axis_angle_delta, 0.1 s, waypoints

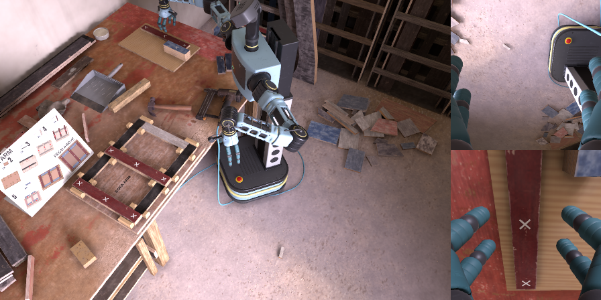R 330 -702 923, 0 0 -100, 81 59 0, 65, tips 18 -41 131, 19 40 131, -19 40 131, -19 -40 131. L 310 421 1043, 0 0 -100, 0 -100 0, 112, tips 19 66 131, 19 -66 131, -19 -66 131, -19 66 131. Base. Camera 625 1337 2382, -18 -56 -81, -95 32 -1

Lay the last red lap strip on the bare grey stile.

right position: -0.1 -0.1 -2.3; rotation: -0.69 -0.38 -0.62 0.3; gripper: 6.5; index: 0.0 0.0 0.0; middle: 0.0 0.0 0.0; ring: 0.0 0.0 0.0
left position: 0.0 0.0 0.0
base: 0.0 0.0 0.0
